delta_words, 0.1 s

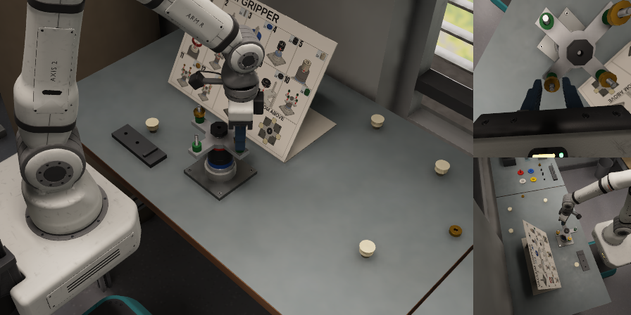R 4 912 961, -1 100 0, 1 0 100, 33. Base. Camera 1068, 0 71 70, 100 0 0

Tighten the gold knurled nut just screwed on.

R right 0 ccw 3 B500500500
